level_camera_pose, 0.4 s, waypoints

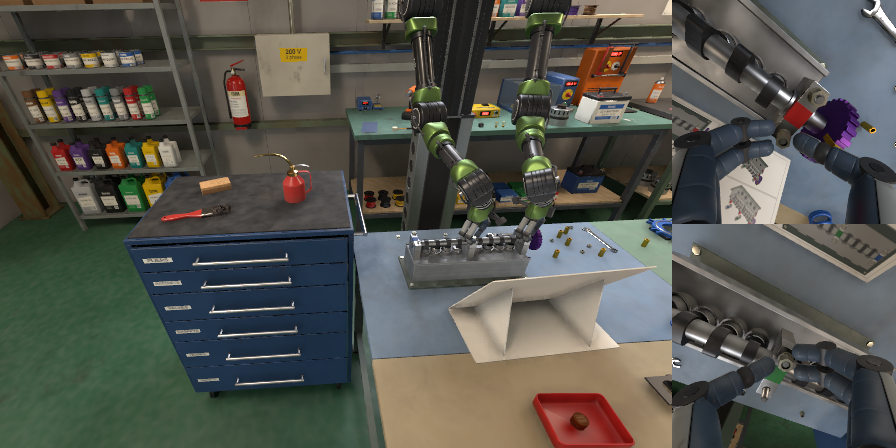R 448 647 861, 0 100 -1, -81 0 -58, 17, tips 0 -17 129, 12 16 130, -12 17 130. L 633 647 871, -1 100 -1, 82 1 58, 17, tips 0 17 129, 12 -17 131, -12 -17 131. Base. Camera 802, -1 56 83, 100 2 0
R612662465500600499419500442017t500500500i500500500m500500500 L658662468499600499582501558017t500500500i500500500m500500500 B500500500

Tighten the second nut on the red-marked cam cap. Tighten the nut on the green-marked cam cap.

R612662466500600500475500403002t500508500i500492500m500492500 L658662468499600501524500597006t500498500i500508500m500508500
